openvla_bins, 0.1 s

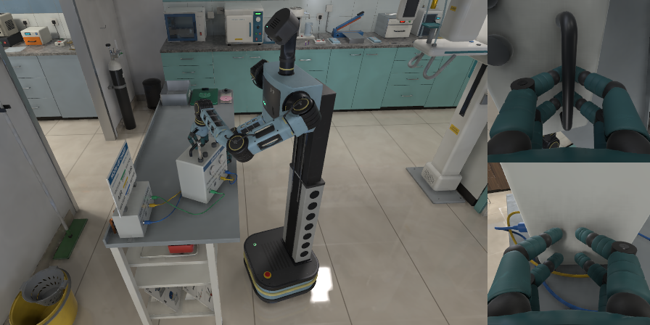R -133 -5 1693, -36 74 -56, -92 -22 31, 14, tips 19 -15 131, 19 15 131, -19 15 131, -19 -15 131. L -229 -87 1485, -23 72 66, -90 -42 14, 0, tips 19 5 128, 19 -5 130, -19 -6 130, -19 4 129. Base. Camera 1928, -1 -80 -60

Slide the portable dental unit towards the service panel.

127 130 126 128 128 128 37 128 128 128 128 128 128 128 128 128 128 128 128 127 130 125 128 128 128 0 128 128 128 128 128 128 128 128 128 128 128 128 128 128 128
